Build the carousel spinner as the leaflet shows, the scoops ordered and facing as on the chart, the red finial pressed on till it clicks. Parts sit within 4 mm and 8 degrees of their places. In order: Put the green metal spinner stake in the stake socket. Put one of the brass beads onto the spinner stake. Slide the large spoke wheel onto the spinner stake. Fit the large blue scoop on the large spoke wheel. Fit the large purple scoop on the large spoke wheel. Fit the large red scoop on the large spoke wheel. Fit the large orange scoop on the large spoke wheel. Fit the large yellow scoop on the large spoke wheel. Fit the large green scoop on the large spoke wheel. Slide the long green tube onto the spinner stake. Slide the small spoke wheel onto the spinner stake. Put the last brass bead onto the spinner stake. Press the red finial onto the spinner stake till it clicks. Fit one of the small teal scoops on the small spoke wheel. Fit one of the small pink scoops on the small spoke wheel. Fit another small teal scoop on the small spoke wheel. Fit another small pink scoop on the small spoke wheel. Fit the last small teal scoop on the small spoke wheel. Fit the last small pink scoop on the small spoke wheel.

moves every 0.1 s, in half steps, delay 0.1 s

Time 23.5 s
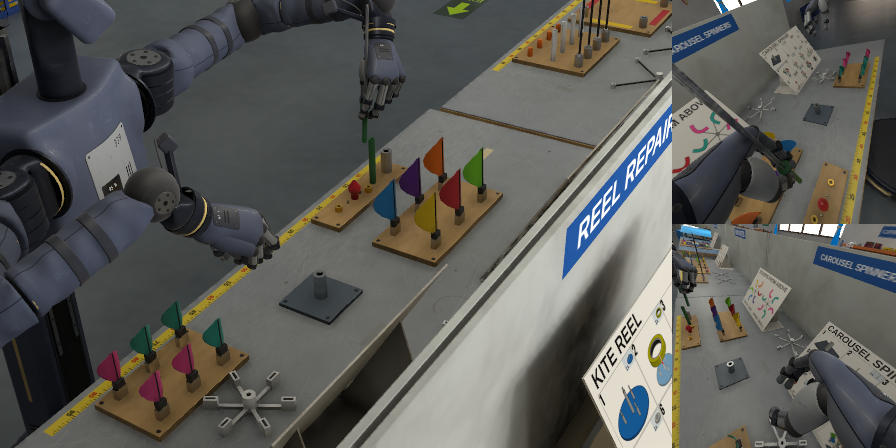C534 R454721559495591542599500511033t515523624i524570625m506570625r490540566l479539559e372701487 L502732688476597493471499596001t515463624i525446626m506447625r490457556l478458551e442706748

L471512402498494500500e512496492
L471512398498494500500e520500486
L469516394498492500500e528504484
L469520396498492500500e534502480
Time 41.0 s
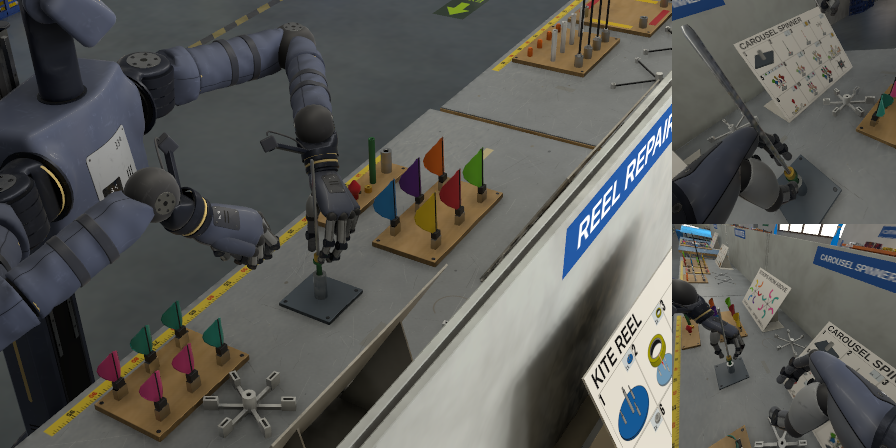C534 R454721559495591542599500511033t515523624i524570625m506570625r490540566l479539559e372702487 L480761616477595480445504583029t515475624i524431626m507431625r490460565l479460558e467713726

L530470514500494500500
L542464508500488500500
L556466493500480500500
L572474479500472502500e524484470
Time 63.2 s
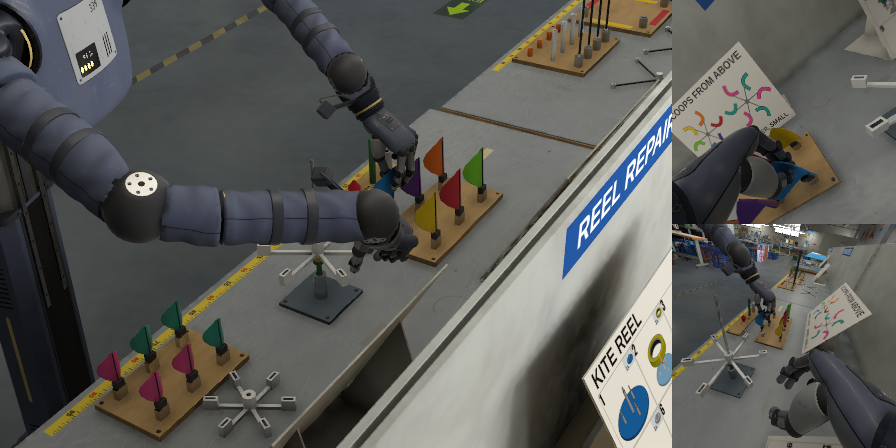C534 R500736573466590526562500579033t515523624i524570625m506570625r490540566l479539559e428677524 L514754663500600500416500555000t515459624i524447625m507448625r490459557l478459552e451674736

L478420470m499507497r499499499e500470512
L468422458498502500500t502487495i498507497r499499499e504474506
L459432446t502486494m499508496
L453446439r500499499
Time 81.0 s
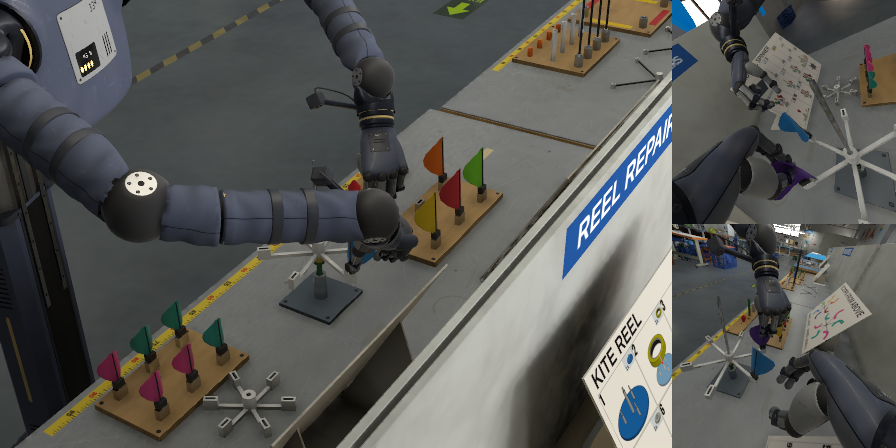C534 R500736573466590526562500579033t515523624i524570625m506570625r490540566l479539559e428677524 L504741616497600496492504600000t515460624i524450626m506449624r490457556l478458551e475665709

L500500492500510500500
hold
hold
hold
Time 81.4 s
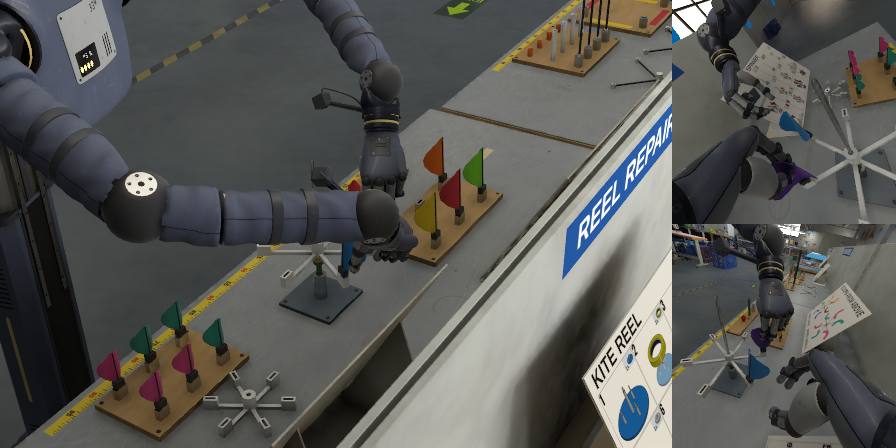C534 R500736573466590526562500579033t515523624i524570625m506570625r490540566l479539559e428677524 L504741614497600496501504600000t515459624i524449625m507449625r490457556l478458551e476666707

Lt501495498i499504499m500502499
L500498500t500501500i500501500m500501500
Lt500501500i500499500m500499500
Lt500502500i500497500m500497500
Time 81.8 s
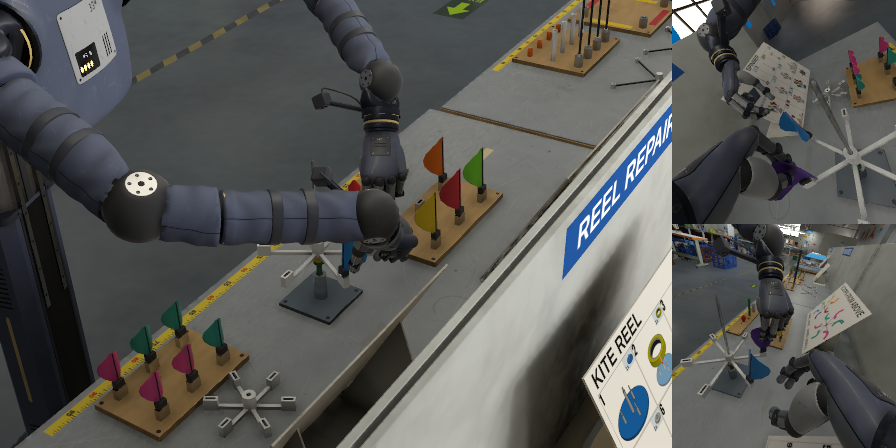C534 R500736573466590526562500579033t515523624i524570625m506570625r490540566l479539559e428677524 L504741614497600496501504600000t515461624i524449626m507448625r490457556l478458551e476666707

Lt500503500i500495500m500495500
Lt500508500i500490500m500491500r500501502l500501501
Li500490500m500491500r500500504l500500503
Lr500501504l500501504
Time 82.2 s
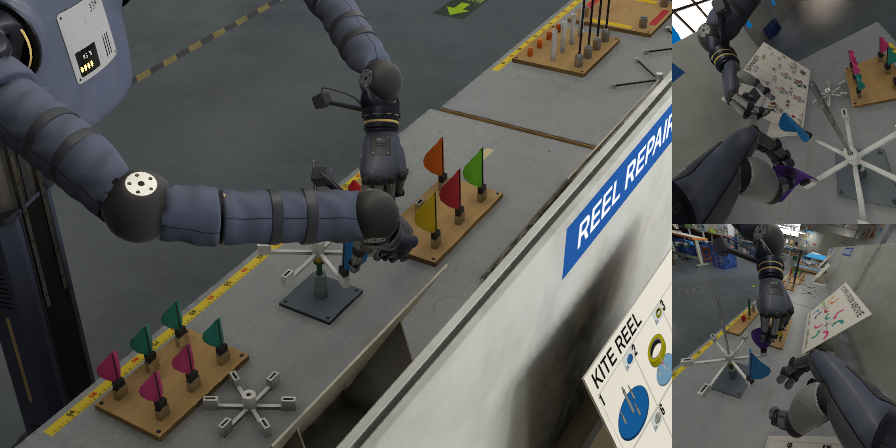C534 R500736573466590526562500579033t515523624i524570625m506570625r490540566l479539559e428677524 L504741614497600496501504600010t515466624i524441626m507441625r490457557l478459552e476666707

Lm500497501l501503504
Lr500503504l501502505
L498496500r500502504
L498492500r500501504
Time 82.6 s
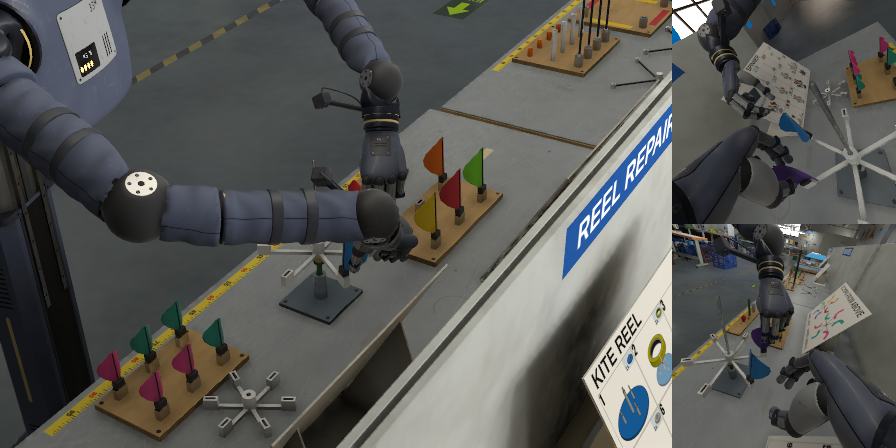C534 R500736573466590526562500579033t515523624i524570625m506570625r490540566l479539559e428677524 L504741614497600496501504600018t515469624i524436626m507436626r490460562l479461557e476666707

L500482502l500500501
L502468502r500500502
L504456504t500499500i500502499m499502499r500500501
L504448508500496500500t500494499i499504499m499504499r500500499l501500499
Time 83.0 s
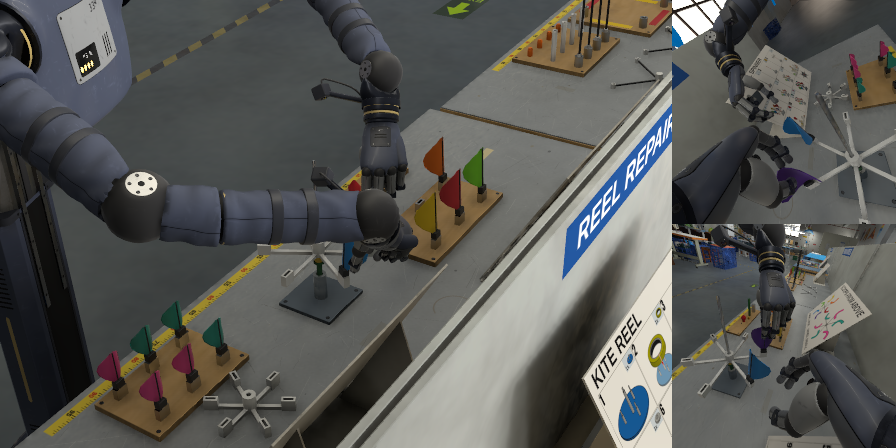C534 R500736573466590526562500579033t515523624i524570625m506570625r490540566l479539559e428677524 L504736614497600496501504600018t515470624i524436626m507436626r490460566l478461559e476664708

L514450522500488500500t500499500i500501500m500501500r500500501l501500500e496464524
L528460540500478500500t500495499i500503500m500502499r500500499l500500499
L541478558502472500500t500502501i500499501m500499501r500500501l500500501
L549498567502468500500i500499500
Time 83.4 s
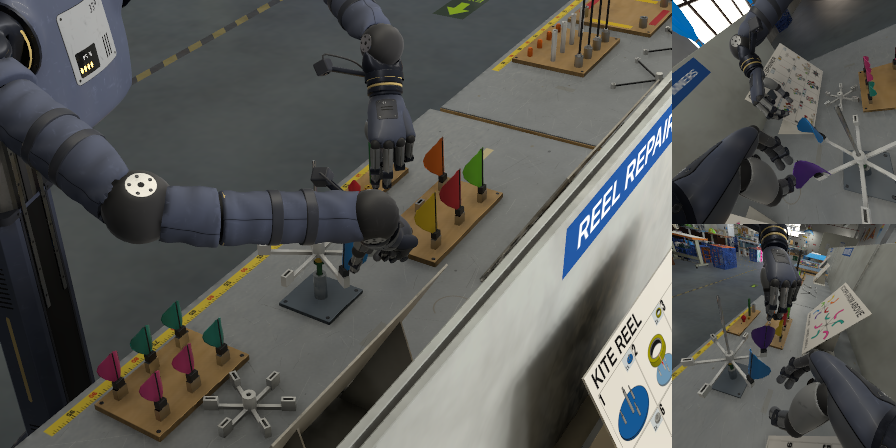C534 R500736573466590526562500579033t515523624i524570625m506570625r490540566l479539559e428677524 L508726621498600496489504599011t515466623i524439625m506439625r490460565l479461559e474658713

L553512571502466500500
L553520571502466500500
L551526569502468500500e484496524
L551530571502466500500
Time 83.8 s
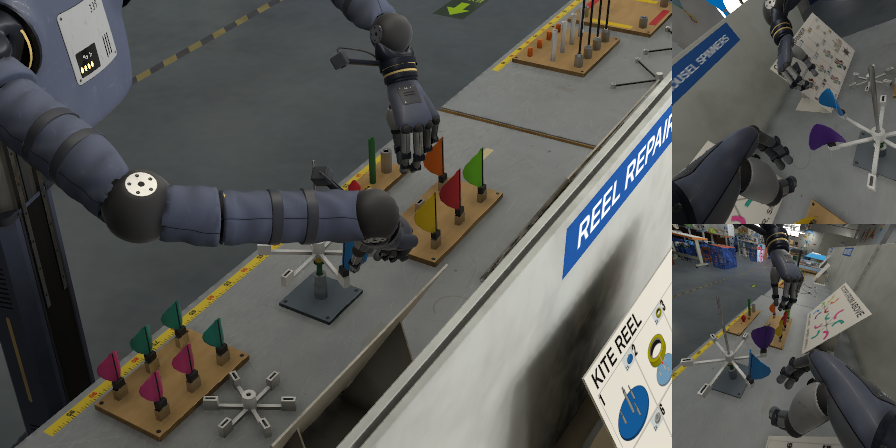C534 R500736573466590526562500579033t515523624i524570625m506570625r490540566l479539559e428677524 L520729636498600496465503594015t515468624i524438625m506438626r490460566l479461560e470657721

L553532571502466500500
L553538575504464500500
L553540573504464498500
L549538567502466498500
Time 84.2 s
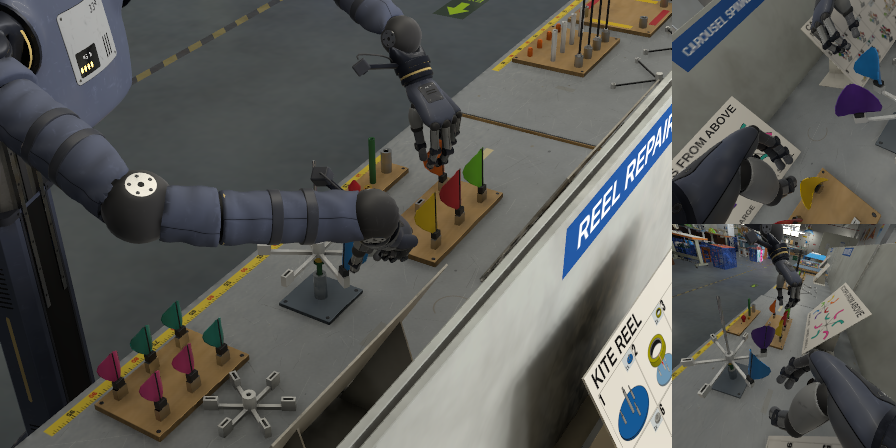C534 R500736573466590526562500579033t515523624i524570625m506570625r490540566l479539559e428677524 L532737652499600498442501581015t515468624i524438625m506438626r490460566l479461560e468658724

L545538564502468500500e500506498
L545540560502468500500
L541542554502470498500
L532546544502474498500
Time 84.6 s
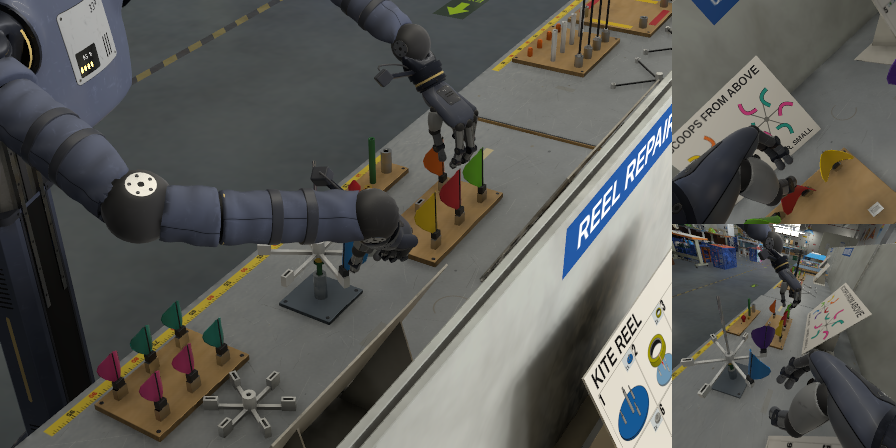C534 R500736573466590526562500579033t515523624i524570625m506570625r490540566l479539559e428677524 L542745665499600499424500565015t515468624i524438625m506438626r490460566l479461560e468660724

L522540530502482498500
L510528516502490500500
L504512506
L500504500
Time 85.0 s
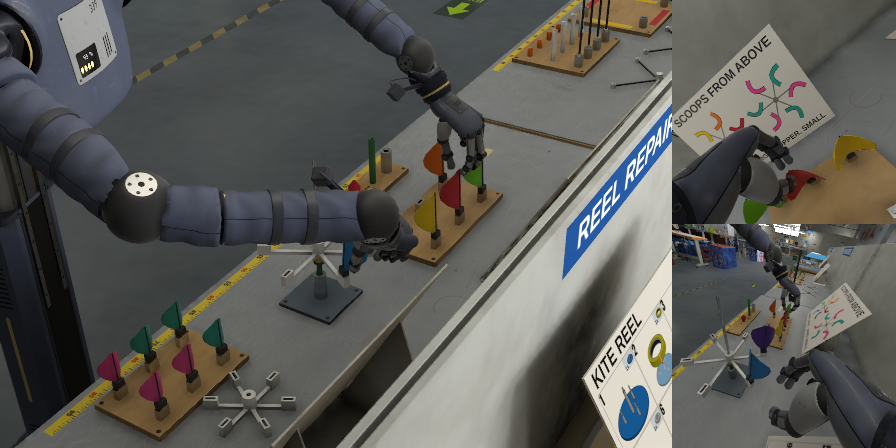C534 R500736573466590526562500579033t515523624i524570625m506570625r490540566l479539559e428677524 L546753671499600500417500555015t515468624i524438625m506438626r490460566l479461560e468664721

hold
hold
L500512500
L500524500500498500500
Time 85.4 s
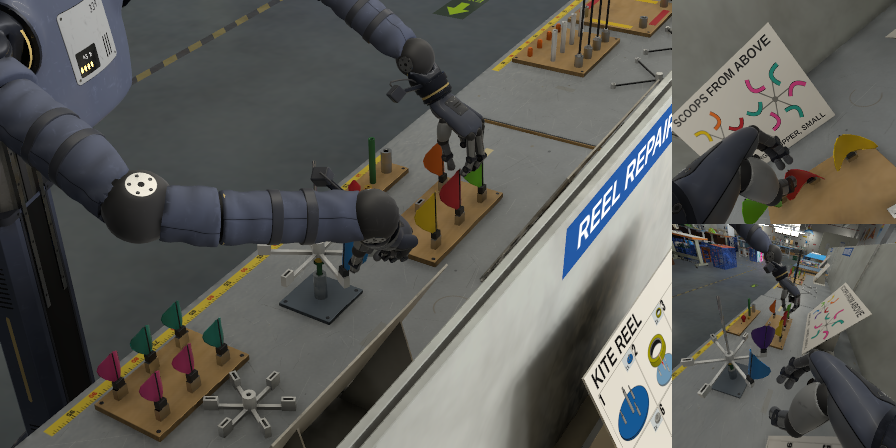C534 R500736573466590526562500579033t515523624i524570625m506570625r490540566l479539559e428677524 L546753671500600500417500556015t515468624i524438625m506438626r490460566l479461560e469664721

L500536500
L502540498
L500534498
L500520500
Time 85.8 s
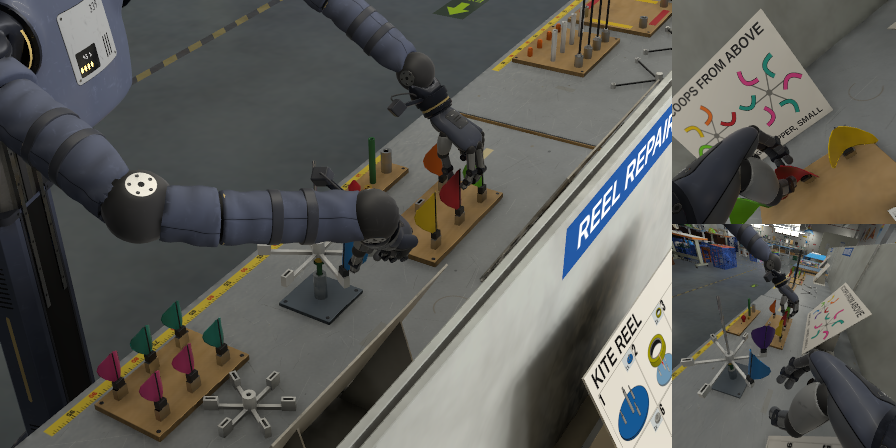C534 R500736573466590526562500579033t515523624i524570625m506570625r490540566l479539559e428677524 L546761670499600500416499555015t515468624i524438625m506438626r490460566l479461560e469669718

L500508500
hold
hold
Lt500495500i500503500m500505499
Li500504500m500506499
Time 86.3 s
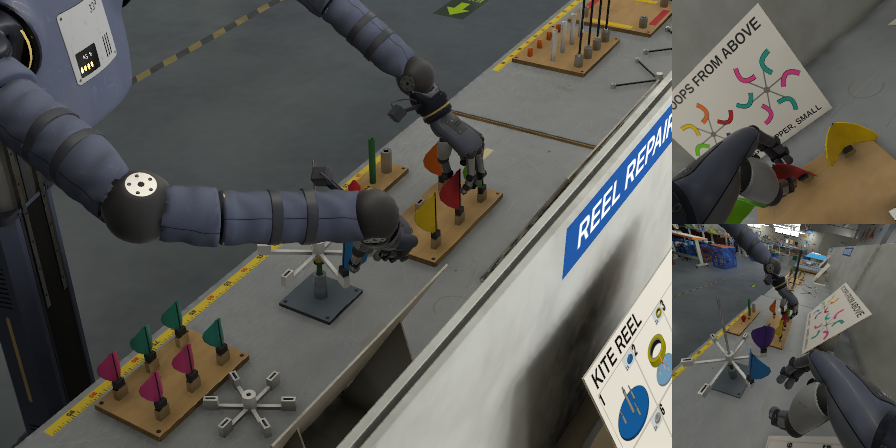C534 R500736573466590526562500579033t515523624i524570625m506570625r490540566l479539559e428677524 L546763670500600500416500555015t515468624i524438625m506438626r490460566l479461560e469671717

Lt500495500i500504500m500506500
Lt500495500i500505500m500505500
Lt500495500i500505500m500505500
Lt499495500i500505500m500505500
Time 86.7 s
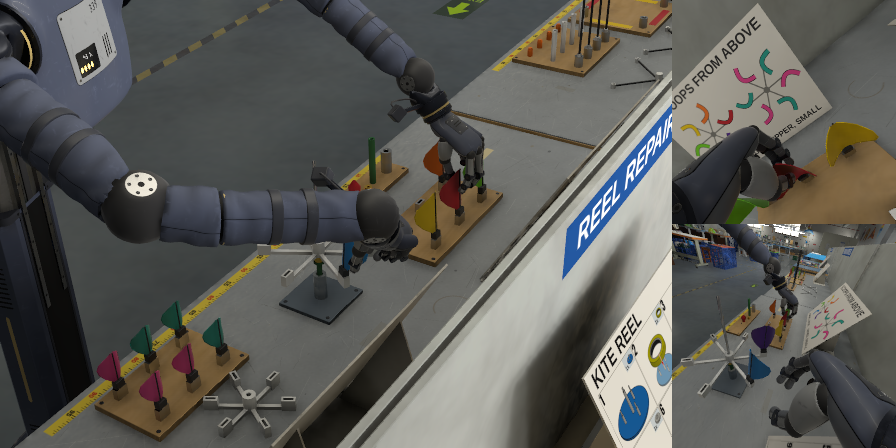C534 R500736573466590526562500579033t515523624i524570625m506570625r490540566l479539559e428677524 L546763670500600500416500555004t516462625i524442625m506445625r490460566l479461560e469671717

Li500505500
Lt500496499i500501500m500501499
Lt501492497i499502499m500503498r500500498l500500498
Lt501488496i499503498m500505497r500500497l501500497
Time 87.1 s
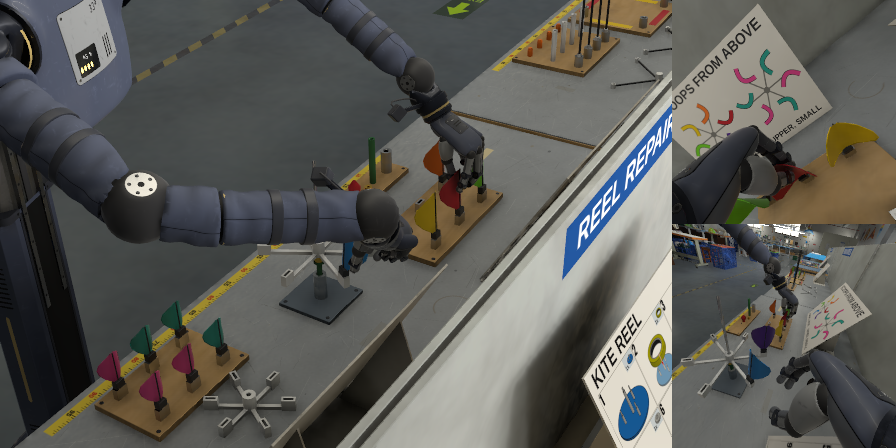C534 R500736573466590526562500579033t515523624i524570625m506570625r490540566l479539559e428677524 L546763670500600500416500555000t515460625i524447626m506447626r490460566l479461560e469671717

Lt501492497i499503498m500505497r500500497
L500498500t501490497i499505498m499506497r500500497l501499497
L500490500t501488496m499507497r500500497
L498478500r500500497l500500498e502478508
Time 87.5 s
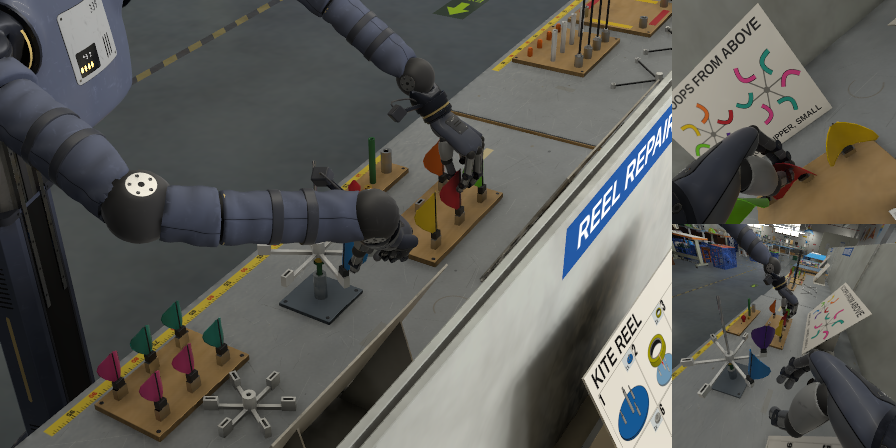C534 R500736573466590526562500579033t515523624i524570625m506570625r490540566l479539559e428677524 L546763670500600500416500555000t515458624i524447625m506447625r490460563l479461556e469671717

L496456498i499506498r500500497l500500498
L492436494m500507496l500500498
L480422488r500499497l500499498
L466416478500500498500
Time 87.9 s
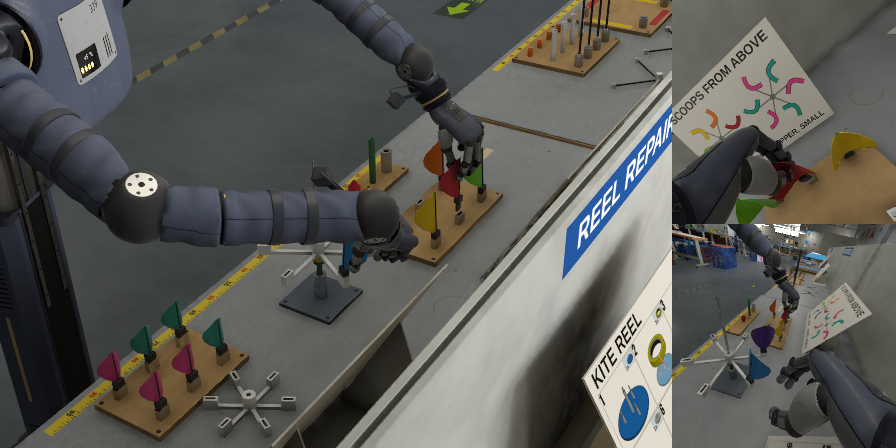C534 R500736573466590526562500579033t515523624i524570625m506570625r490540566l479539559e428677524 L545754670500600500416500555000t516458625i524447625m506448626r490460559l479460553e469664721

L450420467t501487495l500499499
L438430459498498500500t501485494i498506497m499508496r499499499l500499499
L427440451498498500500t501484493i498507497
L421450447t501483493i498508497m498509495r500499499l500499499
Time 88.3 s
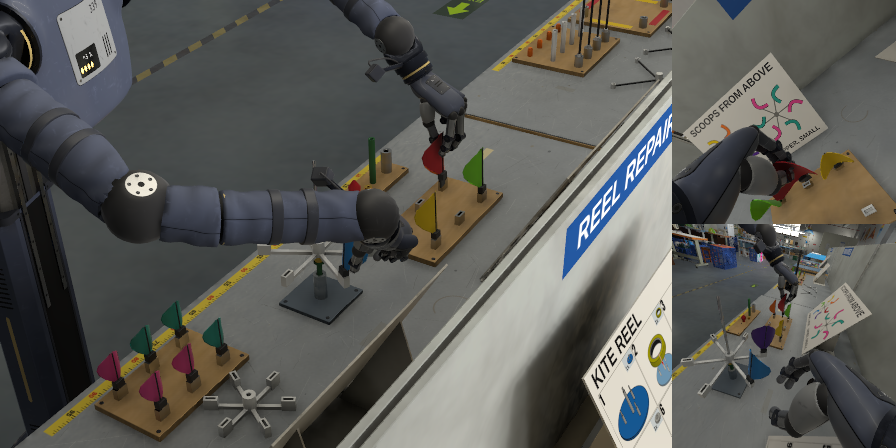C534 R500736573466590526562500579033t515523624i524570625m506570625r490540566l479539559e428677524 L535737664501600500416501554000t516458624i524447625m507448625r490459557l478459552e464655729

L417458445500500500500r500499499
L415464443e492490510
L411474443498500500500
L413484441
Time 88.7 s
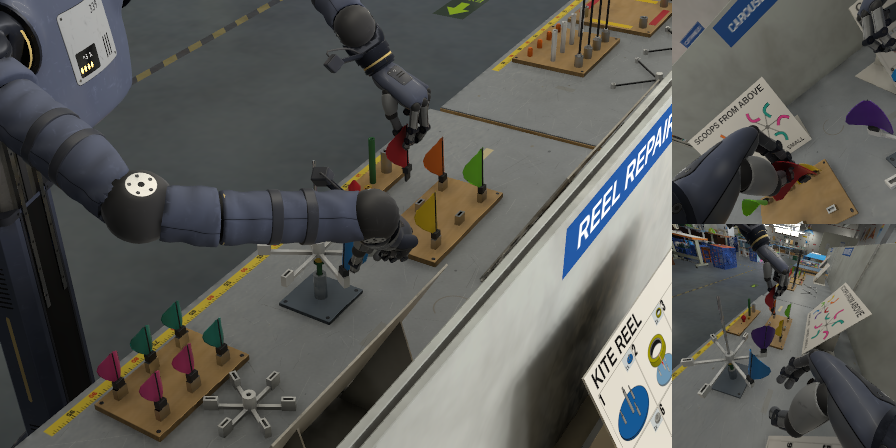C534 R500736573466590526562500579033t515523624i524570625m506570625r490540566l479539559e428677524 L518728652502600499416502554000t516457624i524447625m506448625r490458556l478458551e461653734

L415496443500498500500
L419506447
L434524457500500500500
L452538467
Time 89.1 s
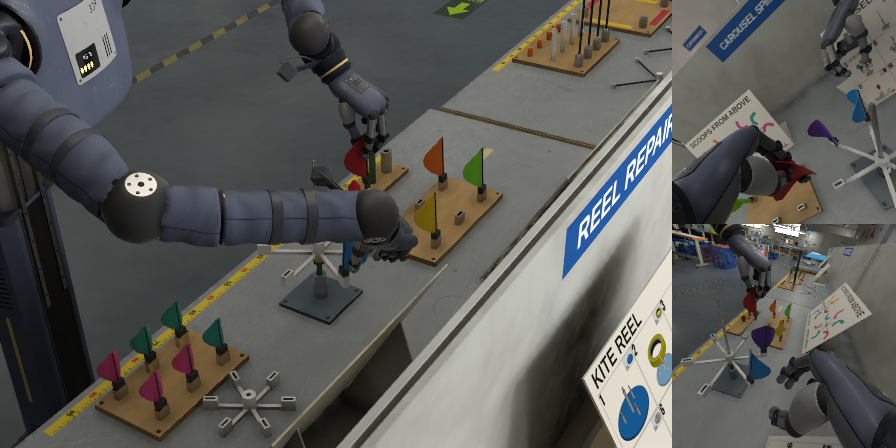C534 R500736573466590526562500579033t515523624i524570625m506570625r490540566l479539559e428677524 L499726640503600499415503553000t516457624i524447625m506448625r490458556l478458551e463656731

L472536480t502486494i498507497m500508496r500499500
L488526492t501489496i498505498m500506497e506512490
L496514498498500500500e502502496
Lt501488496
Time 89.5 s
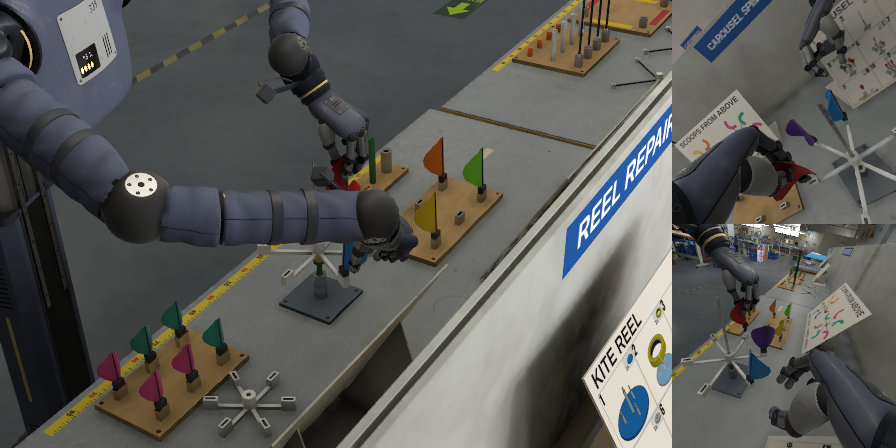C534 R500736573466590526562500579033t515523624i524570625m506570625r490540566l479539559e428677524 L492733636503600499415503553000t516458624i524447625m506448625r490457556l478458551e465661727

hold
hold
L502502500500502502500
L502504502500506502500
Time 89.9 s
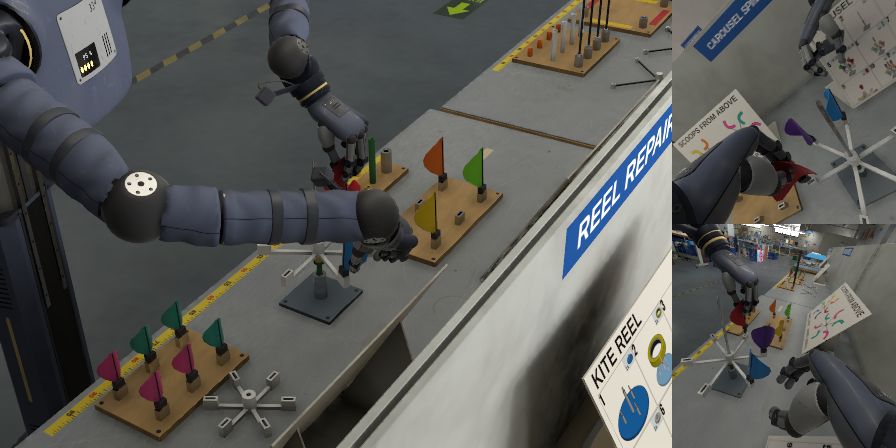C534 R500736573466590526562500579033t515523624i524570625m506570625r490540566l479539559e428677524 L492734636503600498415504553000t515458624i524447625m506448625r490457556l478458551e465661727

L502506502498510502500
L500510502498510504500
L500512502
L500514500500502502500
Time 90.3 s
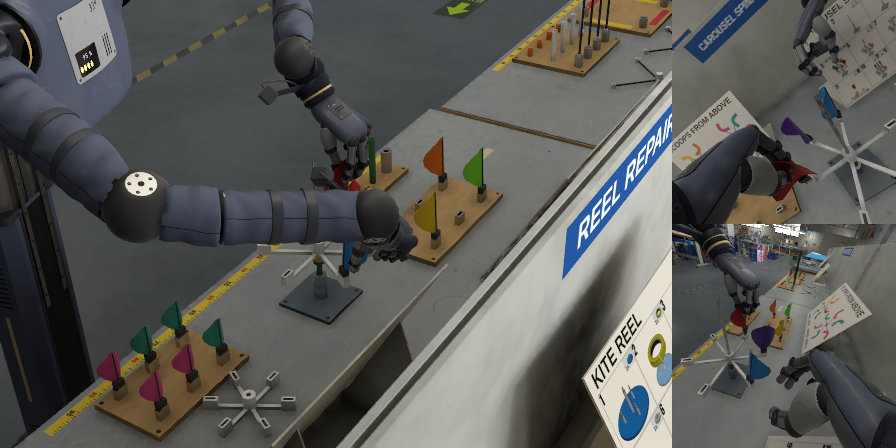C534 R500736573466590526562500579033t515523624i524570625m506570625r490540566l479539559e428677524 L492735636501600497419502558000t515458624i524447625m506448625r490457556l478458551e464661728

L498520498
L498522500
L500520500
L500514500
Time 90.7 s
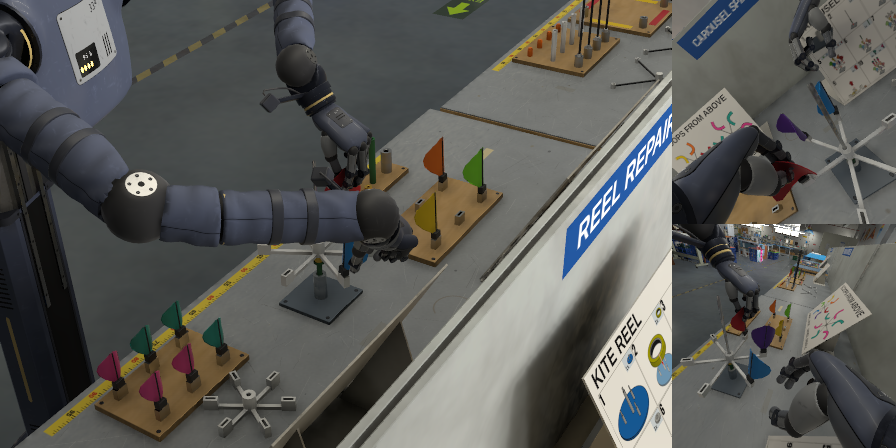C534 R500736573466590526562500579033t515523624i524570625m506570625r490540566l479539559e428677524 L492740636500600497419502559000t515458624i524447625m506448625r490457556l478458551e464662727

L500506500
hold
hold
L504500496500508500500
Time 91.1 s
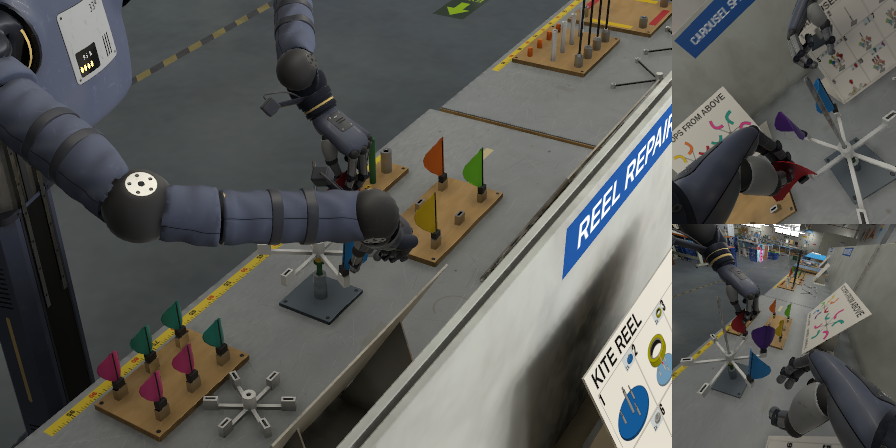C534 R500736573466590526562500579033t515523624i524570625m506570625r490540566l479539559e428677524 L492741636500600497419502559000t515458624i524447625m506448625r490457556l478458551e464663727

L510500492500516500500
L518500488500524500500
L520500484500532500500
L520500480500536500500e522472480
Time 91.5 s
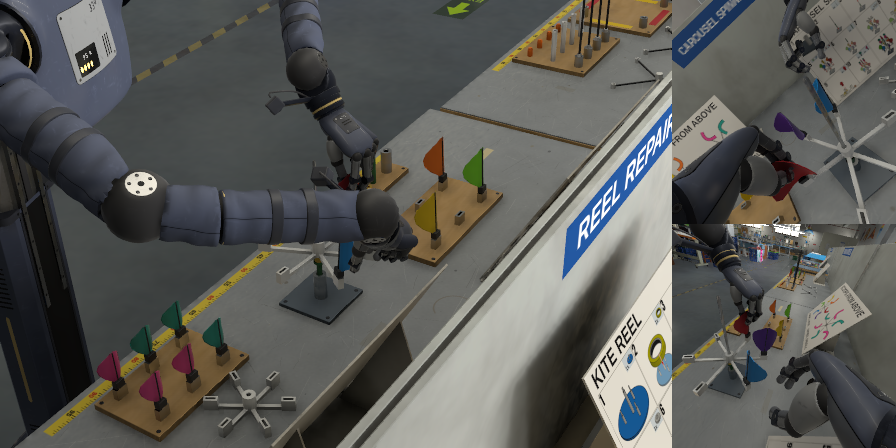C534 R500736573466590526562500579033t515523624i524570625m506570625r490540566l479539559e428677524 L495741634499600497428502569000t515458624i524447625m506448625r490457556l478458551e465662726

L520498478500536500500
L520498478500536500500
L518498478500536500500
L516498476500534500500
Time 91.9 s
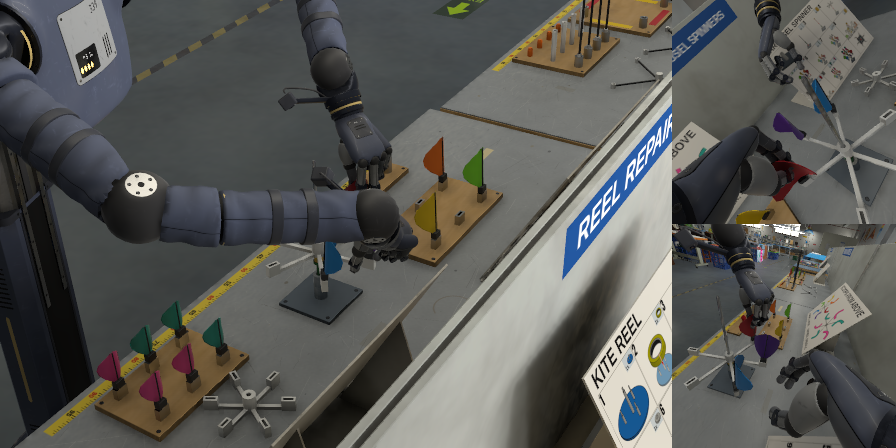C534 R500736573466590526562500579033t515523624i524570625m506570625r490540566l479539559e428677524 L499741629499600498450501586000t516458624i524447625m506448625r490457556l478458551e471656721

L514498476500534500500e529458452
L514500474500536500500e524474458
L514500474500536500500e516502468
L508500472500534500500t501487495i499506498e508530480
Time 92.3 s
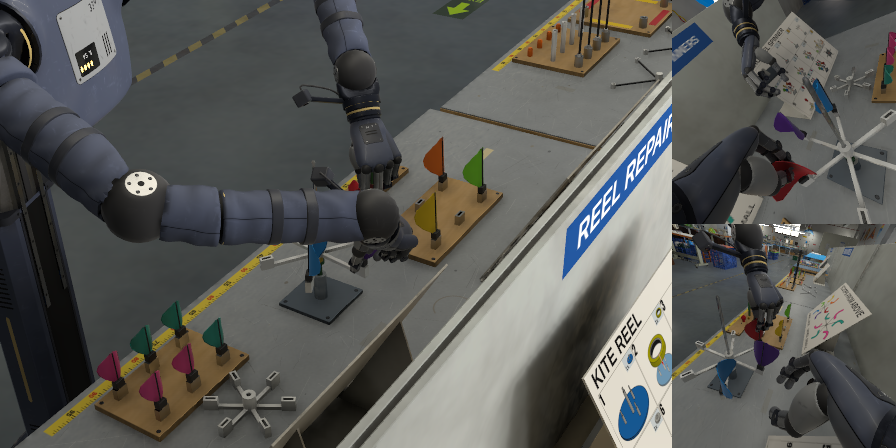C534 R500736573466590526562500579033t515523624i524570625m506570625r490540566l479539559e428677524 L502741624498600498473501596000t516458624i524447625m506448625r490457556l478458551e476648711

L506498470498536500500t501485494i498507497m500507496e504538486
L502500472498536500500t501484494i498508497m500508496
L502498472498536500500t501483494
L502498476500528500500t501483493
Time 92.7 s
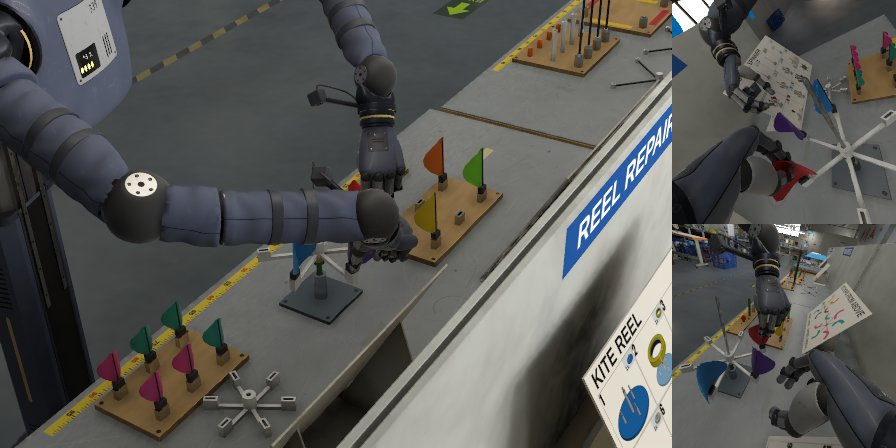C534 R500736573466590526562500579033t515523624i524570625m506570625r490540566l479539559e428678524 L503741617497600498499502600000t516458624i523447625m507448625r490457556l478458551e478655706

L500500484500520500500t501486494i498507497
L500500492t501488495i499506497m498507496
L498500498500504500500t501489496i499506498m498507497
Lt501488496m499506497
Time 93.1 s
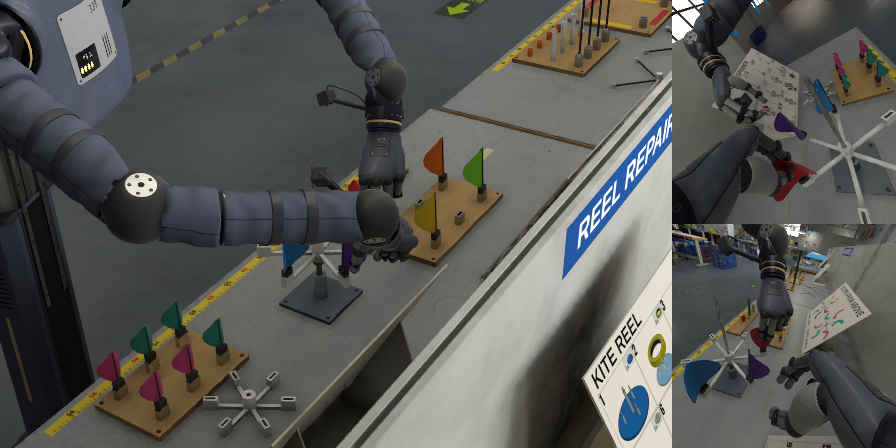C534 R500736573466590526562500579033t515523624i524570625m506570625r490540566l479539559e428677524 L503741614497600498512502599000t516458624i524447625m506448625r490457556l478458551e479659703

hold
L500500500
Le496516504
Le488534512
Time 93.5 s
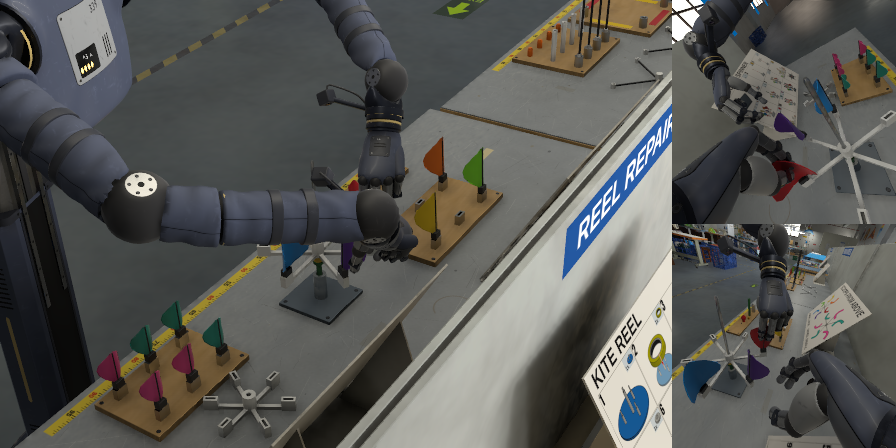C534 R500736573466590526562500579033t515523624i524570625m506570625r490540566l479539559e428677524 L503741614497600498512502599000t516458624i524447625m506448625r490457556l478458551e479659703

Le484546514
Le484544512
Le484544508
Le482546506
